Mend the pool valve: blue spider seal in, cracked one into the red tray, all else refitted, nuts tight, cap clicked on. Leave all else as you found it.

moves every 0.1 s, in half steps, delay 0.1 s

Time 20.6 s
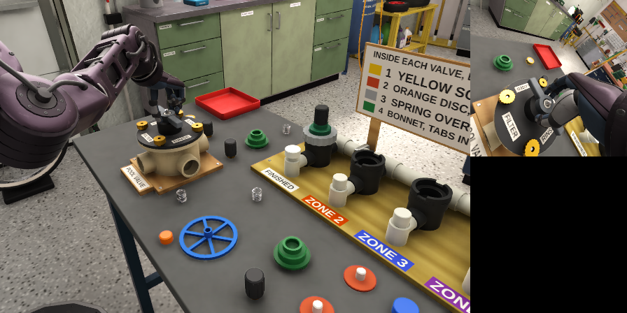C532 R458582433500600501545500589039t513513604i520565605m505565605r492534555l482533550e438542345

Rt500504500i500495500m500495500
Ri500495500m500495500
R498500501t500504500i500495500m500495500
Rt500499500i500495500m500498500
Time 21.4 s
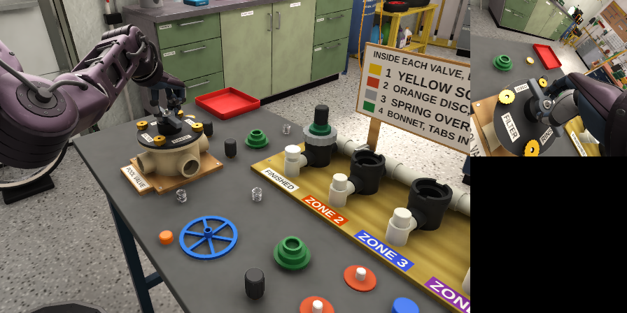C532 R458582433500600501545500589028t513518604i520559605m506559605r492534555l482533549e438542345

R500464500499502498500t502518496i499491498m499491498l501500498
R502452496499506498500m499491497r500500498l501500498
R514454484500510500500r500500498
R537468464500520500500m500491497r500500498l500500498
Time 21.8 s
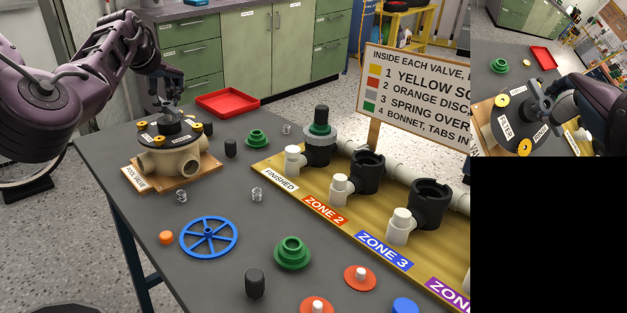C532 R459574432501600500548499588027t513519604i520558605m505559605r492534552l483533547e440540345

R557486444500530500500
R570504431498536501500t501517495r500500498l500500498
R575514425498538501500
R577522424500538500500
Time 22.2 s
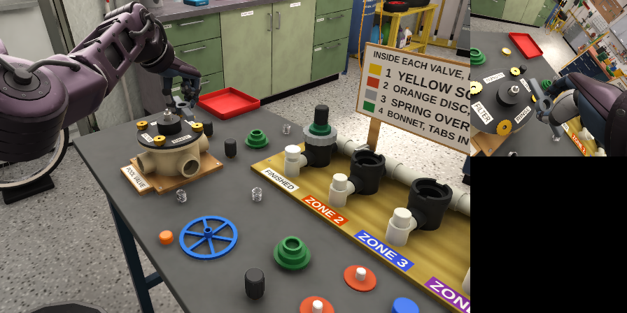C532 R471573420500600500565500576027t513519604i520558605m505558605r492534550l482533545e441535338

R575526425499538498500r500501498l500501499
R577532424499540498500
R575536425499540498500
R574540426499540498500
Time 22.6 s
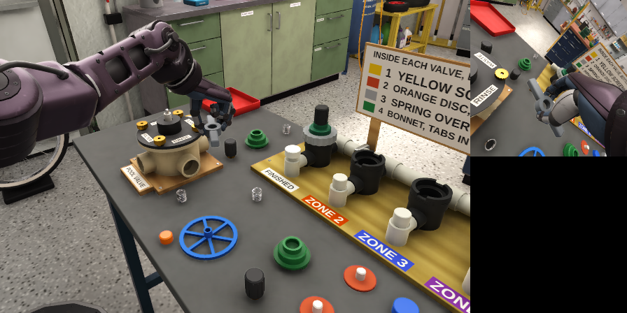C532 R488579404500600500584500555027t513519604i520558605m505559605r492534548l482534544e439533331

R574544426499540498500
R570548431500540500500
R568556435499540498500
R559564443499538498500
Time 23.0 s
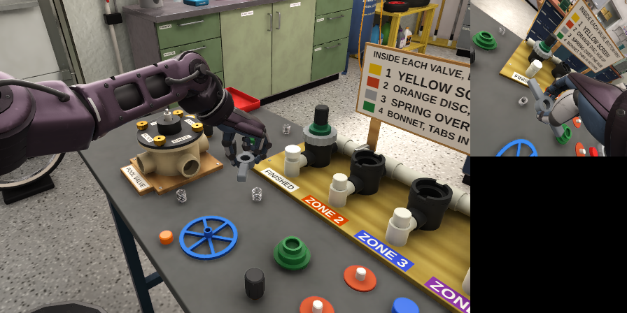C532 R503588389500600501596500529027t513519604i520558605m505559605r492534548l482534544e436535331

R542574458499532498500
R522582479500520500500
R505580497499510498500
R498564504
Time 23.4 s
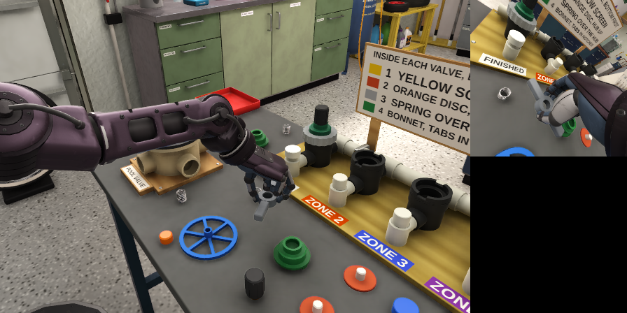C532 R511604381499600501599501510027t513519604i520558605m505559605r492534548l482534544e435542338

R496548505
R498532504
R499518503
R497508502t500517496r499501499l500501499
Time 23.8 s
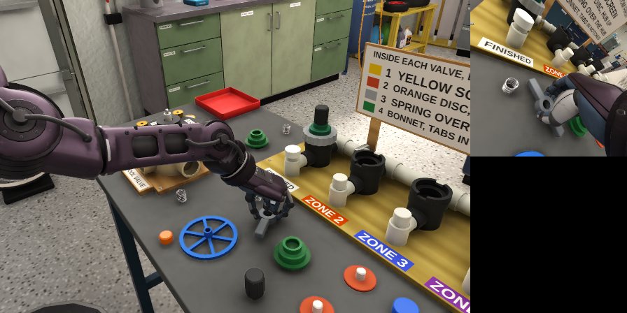C532 R511613381500600500600500509027t513519604i520558605m505559605r492534548l482534544e434546344

hold
hold
hold
Rt500511498i499495499m500495499
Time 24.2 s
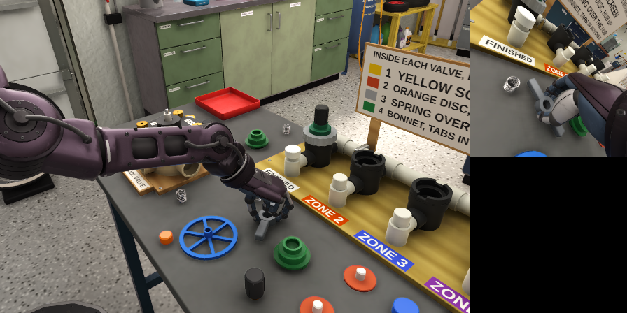C532 R511613382501600500600499509027t512519604i520558605m505558605r491535547l482535543e434546345

Rt500502500i500499500m500499500
Rt500498500i500502500m500502500
R500498500t501497500i500504500m500504500
R500486500t501493500i500509500m500508500r500500501l500500501
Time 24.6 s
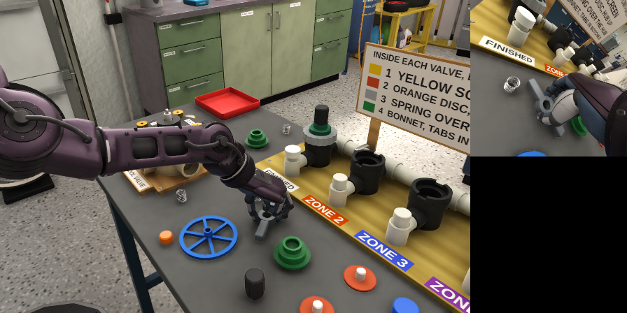C532 R511613382501600500600499509030t512517605i520559605m505560605r491535547l482535543e434546345

R497472502500498500500t501499500i500503500m500502500r500499502
R488458508500488500500i500502500m500501500r501498502
R478450514500476500500t500502500i500499500r500499505l501498503
R466450522500466500500r500500504l500499503
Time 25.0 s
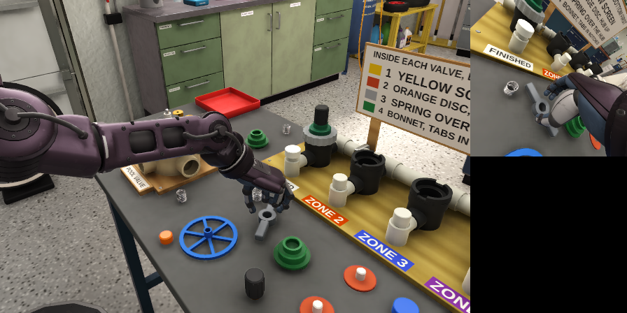C532 R510607382501600500599499515037t513514605i520564605m505564605r492534549l481535544e434545341

R456456528500462500500r500500503l501499505
R451462531501462502500r500500502
R450464533501462502500r500500502l501499503
R448466534500462500500l500500501
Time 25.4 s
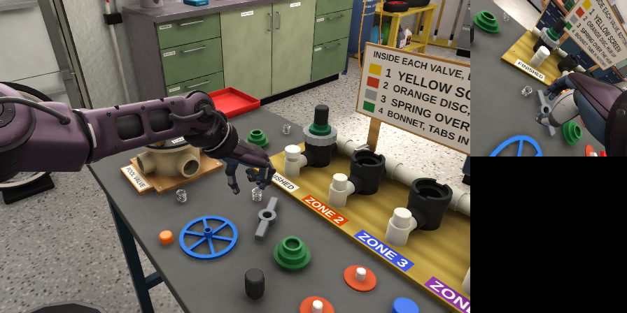C532 R501598388500600500592500540036t513515605i520564605m505564605r492534553l482533549e434539332

R446470535500462500500r500500502l500500501
R446472535501462502500
R445472536501462502500e519458481
R445474536498462501500
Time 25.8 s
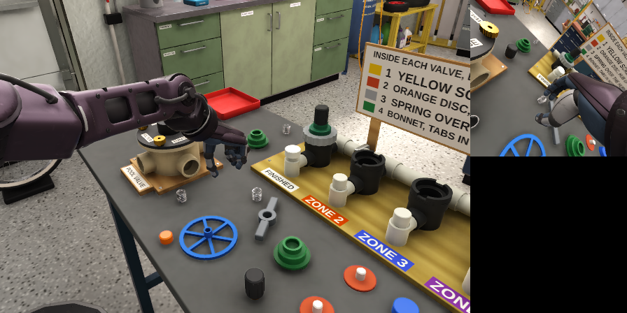C532 R490592395501600500577499563036t513515605i520564605m505564605r492534555l482533550e435532326

R445474536500462500500
R445476536500462500500
R445478536501462502500
R445480536501462502500
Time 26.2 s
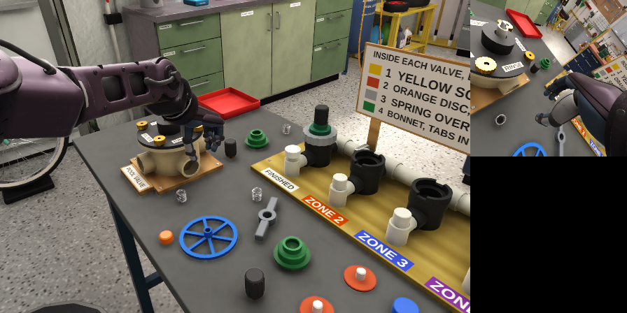C532 R479587402501600500558500582036t513515605i520564605m505564605r492534555l482533550e439525324

R443480537500462500500
R442482540500462500500
R441486538500462500500
R441490538501462502500
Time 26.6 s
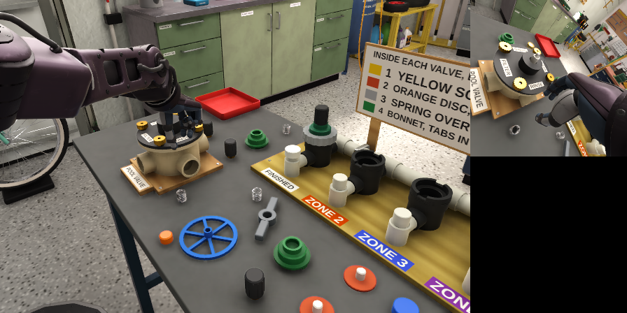C532 R467584409501600500534500594036t513515605i520564605m505564605r492534555l482533550e442521325

R445498536501464502500
R455512529500468500500
R466524522500474500500
R482526512498484501500
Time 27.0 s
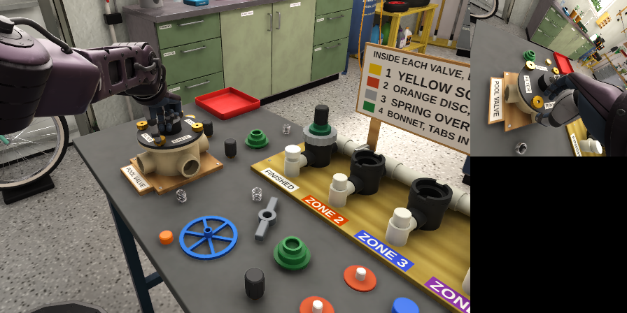C532 R457584416501600500510500600036t513515605i520564605m505564605r492534555l482533550e444523329

R492524505t500505500i500495500m500495500
Rm500496500
R499508503t500505500i500495500m500496500
R500502504500500500500t500505500i500495500m500496500
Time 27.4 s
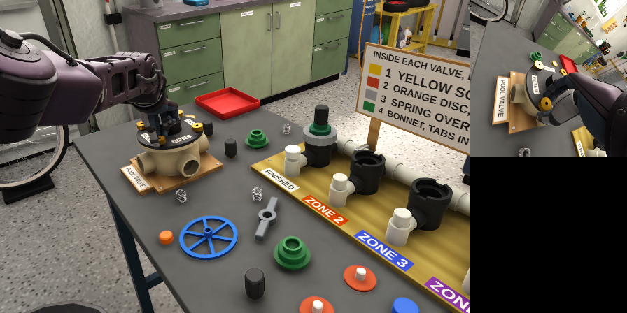C532 R456588416500600500505500600028t513519605i520560605m505558605r492534555l482533550e444526331

Rt500504500i500495500m500496500
Rt500505500i500494500m500496501
Rt500505500i500494500m500496500
Rt500501500i500499500m500499500
Rt501514496i499493498m500494497r500500499l500500499
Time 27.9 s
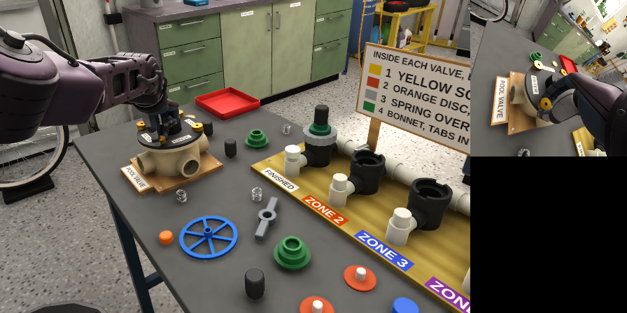C532 R456588417500600500505500600019t513523605i520554606m505554606r492534555l482533550e444526331

Rt502526489i498487495m500488494r500500497l500500498
Rt504534483i497483492m499484491
R498500501500494500500t503532484i497483493l501500498
R498500501500462500500t503533484i497481492m500483492r500500498l501501498
R500500500500430500500r500500498
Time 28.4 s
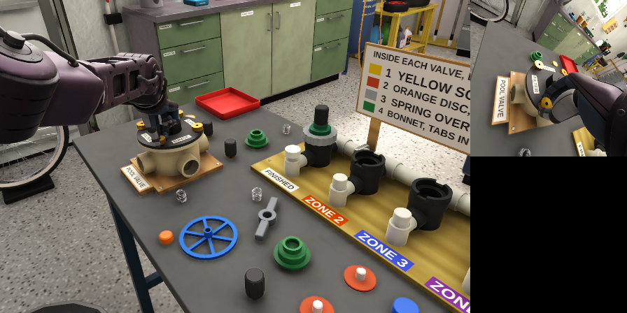C532 R456589416500600500503500600014t514526604i520554605m503552604r492534553l482533548e444526331

R500500500498406501500r500500498l500500498
R496500500500394500500
R496500500500386500500t507532484i494483493m494481490r500500498l500500498e520526575
R497500499500384500500t509531486i494485494e530508588
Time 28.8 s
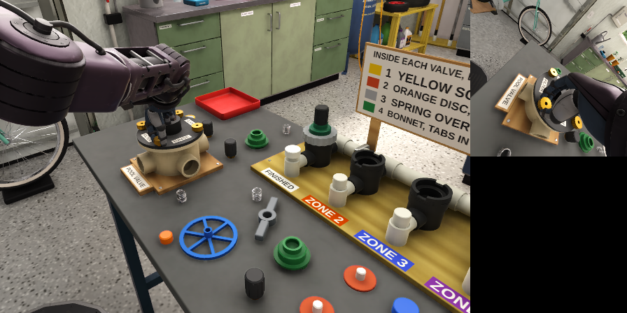C532 R456589417500600500447500585014t509526604i523551605m510554605r492534551l482534546e448526339

R498498501500412500500t506516495i497493498m496490496r500500499e529490571
R500498500500456500500t501500500i501500500m501500500r500500501l500500501
R499500498500498500500t499498500i502502500m502503501e509484503
R499500498500522500500t499496499i502503499m502505500e505482482
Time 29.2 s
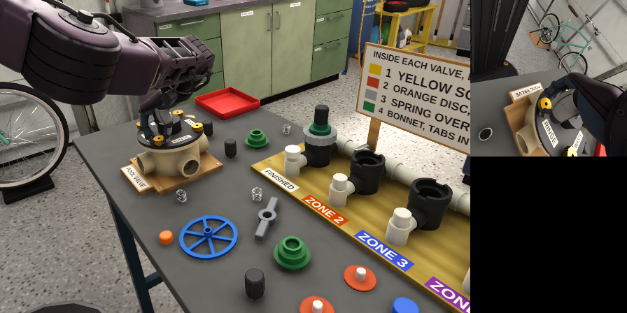C532 R456588417499600500408499540016t511524604i522553605m508554605r492533549l482534545e453526353

R496498500500526500500t500490500i501511500m501511500r500500502l500500501
R492500503t502491500i499512500m499511499l500500501
R492498505t502494500i498508500m497506499l500500502
Rt502498500i497502500m496500500r500500502l500500502
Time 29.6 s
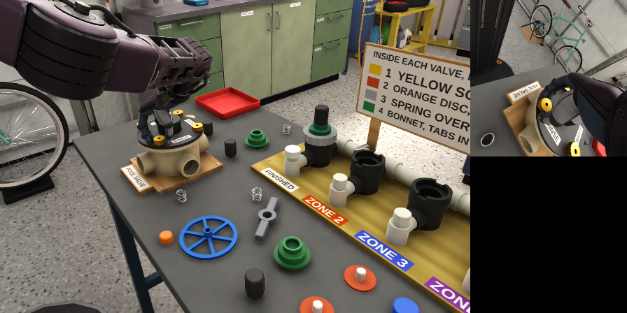C532 R456588417499600500414499551034t510516604i524562605m510564605r492533551l482534546e454524350

R497500502i497499500
Rr500500502l500500501
Rt501501500m499499500r500500502l500500501
R496498505l501499502
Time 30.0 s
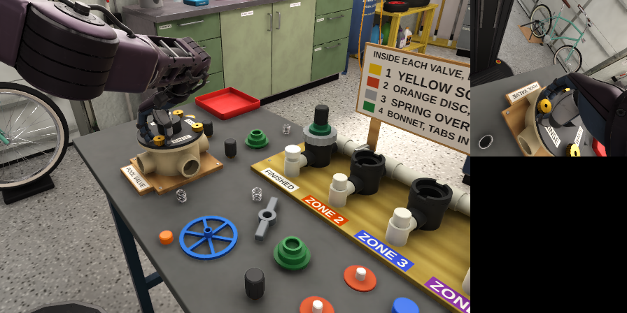C532 R455589417499600500414499551037t512514604i520563605m506564605r492533553l482534548e454524350

R491500523
R485500536
R475500535
R466500524
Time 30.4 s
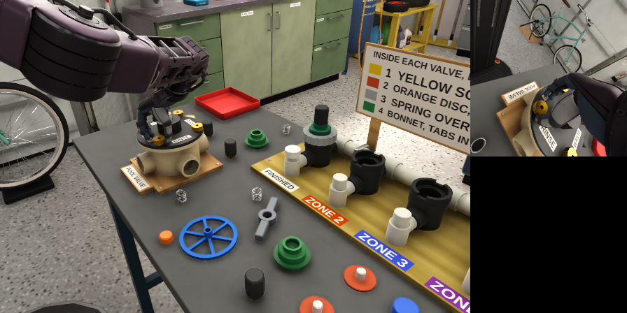C532 R454589421500600500414499551039t513512604i520563605m506564605r492533555l482533550e454525353

R461498506t501506500
R464498488t503506500
R477500472
R494500466t504501501
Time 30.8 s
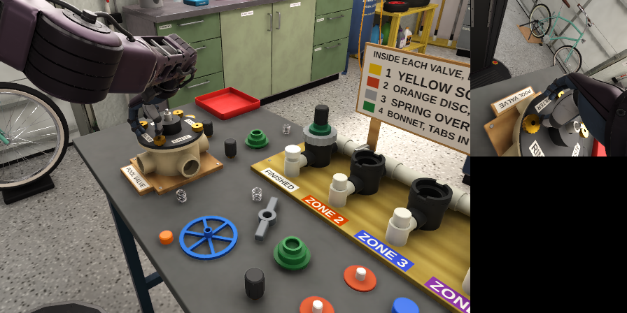C532 R448588423500600500414499551035t510516604i520563605m506564605r492533555l482533550e453526352

R513500468t504498501
R528500477t503495501
R536502493t500493501
R535502511t497492501
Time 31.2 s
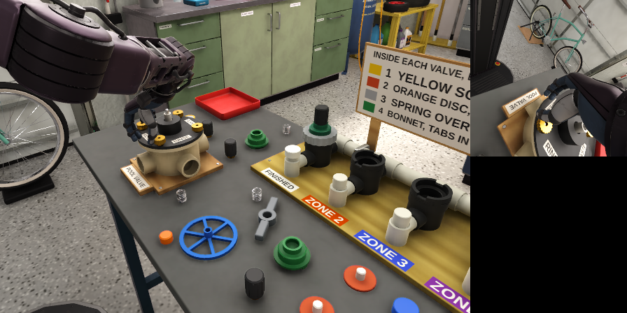C532 R449588417499600500414499551030t517521604i520563605m506564605r492533555l482533550e453524348

R521500529t495493500
R503498538t493496500
R484500534t493500499
R469498525t495505499
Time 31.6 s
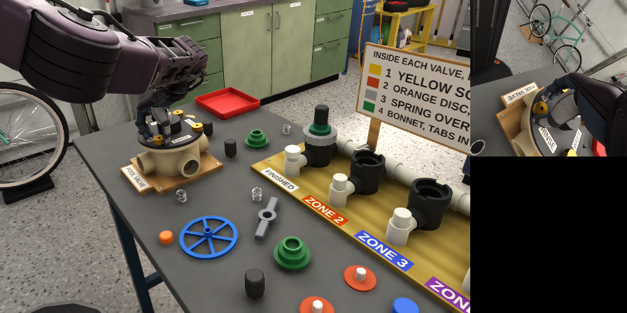C532 R454589421499600500414499552043t515508605i520563605m506564605r492533555l482533550e453526352

R461498506t498506499
R465498489t501507500
R480500473t503506500
R496500464t505504501
